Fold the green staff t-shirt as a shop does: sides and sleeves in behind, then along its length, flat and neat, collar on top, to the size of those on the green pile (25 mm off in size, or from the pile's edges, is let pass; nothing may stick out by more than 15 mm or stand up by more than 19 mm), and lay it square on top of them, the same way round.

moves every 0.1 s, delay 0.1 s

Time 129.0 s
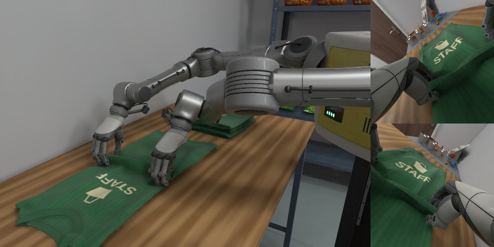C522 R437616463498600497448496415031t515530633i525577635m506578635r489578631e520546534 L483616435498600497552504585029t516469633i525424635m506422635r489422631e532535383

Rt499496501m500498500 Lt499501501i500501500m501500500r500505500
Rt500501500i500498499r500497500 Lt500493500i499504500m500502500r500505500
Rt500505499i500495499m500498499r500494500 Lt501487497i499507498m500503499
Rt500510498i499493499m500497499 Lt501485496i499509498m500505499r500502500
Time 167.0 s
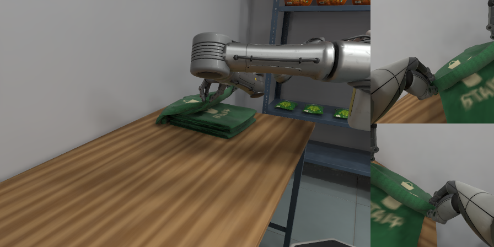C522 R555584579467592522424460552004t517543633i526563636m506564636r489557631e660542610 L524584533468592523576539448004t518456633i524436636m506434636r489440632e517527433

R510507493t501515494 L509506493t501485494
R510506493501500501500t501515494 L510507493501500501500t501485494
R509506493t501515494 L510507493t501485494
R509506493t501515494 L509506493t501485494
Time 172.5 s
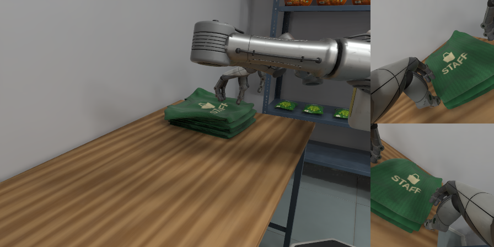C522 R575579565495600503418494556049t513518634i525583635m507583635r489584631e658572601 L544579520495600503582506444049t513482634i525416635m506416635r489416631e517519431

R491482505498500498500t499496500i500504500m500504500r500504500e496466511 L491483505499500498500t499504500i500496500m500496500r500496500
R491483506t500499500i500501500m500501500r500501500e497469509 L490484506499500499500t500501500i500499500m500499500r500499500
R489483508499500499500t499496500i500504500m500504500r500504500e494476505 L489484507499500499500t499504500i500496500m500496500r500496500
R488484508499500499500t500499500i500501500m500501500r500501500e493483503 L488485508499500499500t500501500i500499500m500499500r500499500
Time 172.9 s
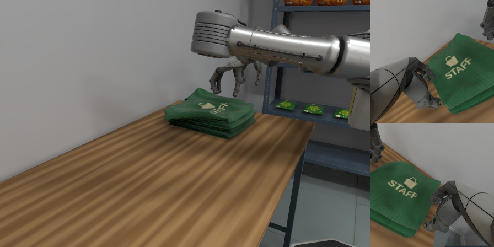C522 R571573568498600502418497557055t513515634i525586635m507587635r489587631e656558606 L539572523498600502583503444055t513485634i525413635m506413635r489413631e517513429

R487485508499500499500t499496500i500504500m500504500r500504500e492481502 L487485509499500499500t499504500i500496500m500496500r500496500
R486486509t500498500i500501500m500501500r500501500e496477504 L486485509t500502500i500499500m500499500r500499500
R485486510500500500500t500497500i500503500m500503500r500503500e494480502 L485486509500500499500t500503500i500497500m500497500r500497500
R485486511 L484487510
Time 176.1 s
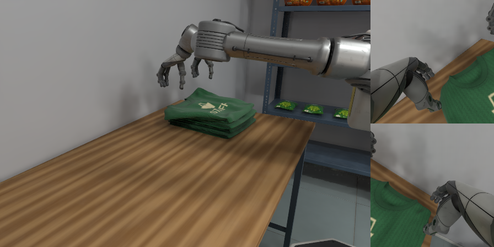C522 R520573603501600500418501557070t512508634i525594635m507594635r489595631e628545597 L486573553500600500582500443070t512492634i525406636m507406635r488405631e520519448

L500498499
hold
hold
R501499500500499500500 L501500499500501501500
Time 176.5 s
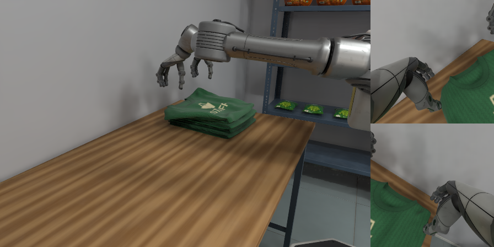C522 R520573603500600500418500557070t512508634i525594635m507594635r489595631e628545596 L486573553500600500583500444070t512492634i525406636m507406635r488405631e521519448

R501500500500497500500 L501501498501503501500t500501500r500501500
R501500500500495500500 L501502496502505502500t500500499i500501500m500501500
R501501500500493501500 L502504495503507504500t500495500i500503500m500502500r500502500
R501502501500492501500 L502505494504509505500t500500499i500501500
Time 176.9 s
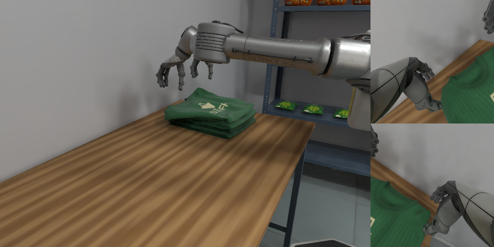C522 R520574604500600500415500552070t512508634i525594635m507594635r489595631e628545597 L486574552498600502580503439070t512492634i525406636m507406635r488406631e520520446

R501503502501490501500 L502506493504510505500t500497500i500501500r500502500
R501502502501489501500t500501500 L502507492505511505500t500500501i500501500m500501500e495510481
R502502501500489501500t500499500i500499500 L502507492506511505500t500499500i499500500e496509481
R502503501500489501500t500501500i500498500m500499500r500499500 L502508492506511505500t500499500i500501500r500501500e496513480
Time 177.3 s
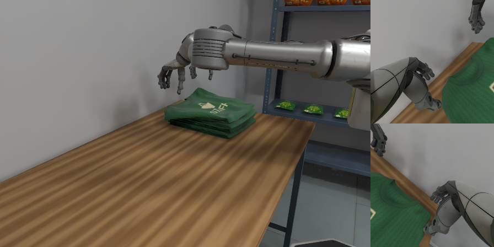C522 R520575605499600501408499539070t512508634i525594635m507594635r489595631e631545598 L486577550491599509569513429066t512490634i525408636m507408635r488408631e518523439

R501504502500488500500t500506500i500496500m500498500 L502508492506511504500t500493500i500503500m500502500r500502500e496515480
R501501502500489500500t500501500i500499500m500499500 L501506492506511504500t500499500i500501500
R502504501500489501500i500501500r500499500 L501509492506511504500t500497500i500502500r500502500
R501504502500489501500t500498500 L501508492506511504500t500493500i500505500m500503500
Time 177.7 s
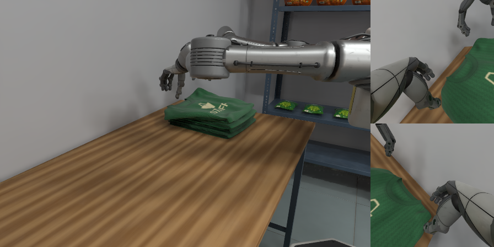C522 R520577605499600501403498523066t512510634i525591635m507593635r489594631e632545599 L486580547486597519556524420060t513486634i525410636m507410635r488409631e516527429

R501503503500489501500 L501507493507512503500t500499500i500501500m500501500r500502500
R501502502500489501500 L500507492507512503500t500495500i500503500m500503500
R502502502500489501500i500499500 L501508492507511503500t500503500i500501500r500502500
R502502501500488501500t500501500i500498500m500499500r500499500 L501508492507511503500i500501500
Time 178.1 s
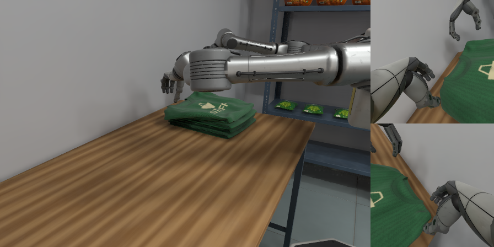C522 R520579607497600501400497507068t512509634i525593635m507593635r489593631e633545599 L486583545485594531540534415053t513482634i525413636m507412635r488411631e516533421

R502503502500488501500t500506500i500496500m500498500 L501508492508511502500t500502500i500501500m500502500r500502500
R501503502500489501500t500501500i500499500m500499500 L500508492508511502500
R501503502499489500500i500501500 L500508492507511502500m500501500
R501502502499489500500 L500507493507511501500t500498500i500501500m500501500r500501500
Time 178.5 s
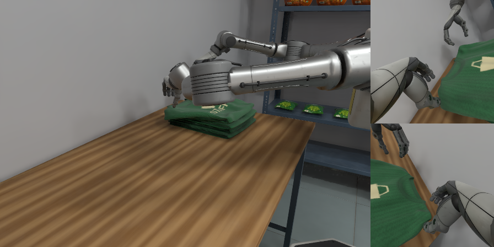C522 R520580608496600500401496490063t512512634i525590635m507592635r489593632e633545599 L486587542487590542525544414054t513484634i525414636m506414635r488413631e516540414

R502502502500489501500m500499500r500499500 L500507493508511501500t500493499i500504499m500502499r500502500
R502503502500489501500 L501508493508511501500t500499500i500501500m500501500
R502503502500489501500 L501508492507511501500t500494499i500504500m500503500r500502500
R501502501500490500500 L500507493507511500500t500501500i500500501m500501500
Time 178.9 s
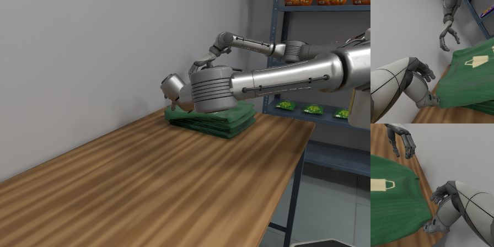C522 R520582609495600499404495474065t512510634i525591635m507591635r489592632e631545598 L486590540493584553510554416048t513481634i525416635m506416635r488415631e517543411

R501502501500491500500i500499500 L500506494507510500500
R501502501500492500500t500501500 L501505495505507500500r500501500
R502501501500494500500 L501504496503505500500i500500499
R502500500500497500500 L501502498502503500500
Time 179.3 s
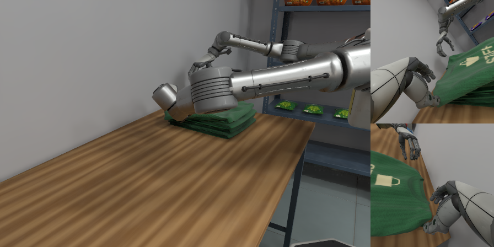C522 R520583610495600498408495462064t512511634i525591635m507591635r489592632e628544596 L486592538500580561500561420048t513481634i525417636m506417635r489416631e517543411

R502499500
hold
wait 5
L502499500
hold
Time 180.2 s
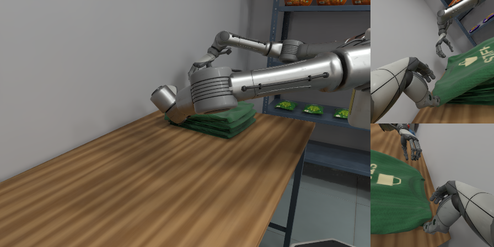C522 R520584610496600498408495460063t512511634i525591635m507591635r489592632e627544596 L486593538501579562498562421048t513481634i525417635m506417635r489417631e517543411

hold
Lt500501500r500499500
L502501499500501500500t500502500i500499500m500499500
L503503498501502500500t500502500i500498500m500498500r500498500
L504506498502502500500t499504500i500496500m500496500r500496500
R502500499 L505509497502503500500t500502500i500498500m500498500r500498500
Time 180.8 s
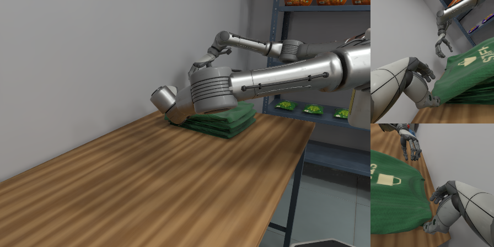C522 R520583610495600498408495460063t512511634i525591635m507591635r489592632e627544596 L486594538502578562497562422050t513482634i525416635m506416635r489416631e517544411

R501502499500499500500 L506510498503503500500t499504500i500496500m500496500r500496500
R501503499 L506511498503503500500t500502500i500499500m500499500r500499500
R501504499500499500500 L506511499502503499500t499505500i500496500m500496500r500496500
R502505500500499501500 L505509500502503500500t500501500i500499500m500499500r500499500
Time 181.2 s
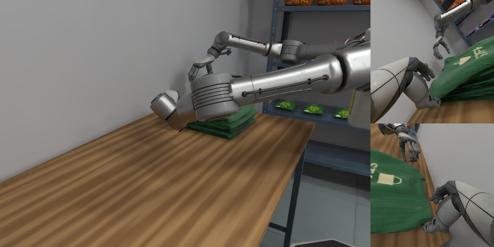C522 R520584610496600498409495460063t512511634i525591635m507591635r489592632e627544595 L488598537505576565494565424058t513486634i525412635m507412635r488412631e518548411

R502506500500499501500 L505508501502502500500t499504500i500496500m500496500r500496500
R502506499500499500500 L504508501t499505500i500495500m500495500r500495500
R502507499500498500500 L504507502501501500500
R501508499500497500500 L504506504
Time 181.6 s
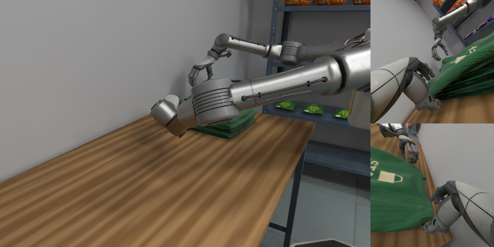C522 R520587610495600498409495458063t512511634i525591635m507591635r489592632e627546595 L490602538507575566492567426066t512490634i525408635m507408635r488408631e518551413

R501510499500497500500 L505505508
R502511499500497500500 L506503512
R502510499500498500500 L507501514
R502507499500498500500 L507499514
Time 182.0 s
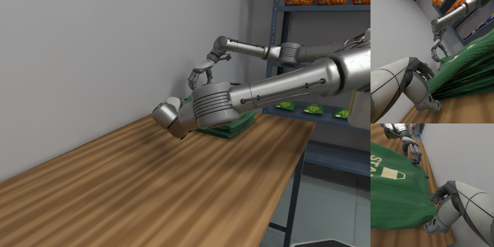C522 R520592610495600498411495454063t512511634i525591635m507591635r489592632e625548594 L491605541508574567491567426071t511493634i525406635m507406635r488405631e519554416

R501505499 L506499513
R501505499 L504499512
R502505499 L500498509
R502504500 L497496507t500499500
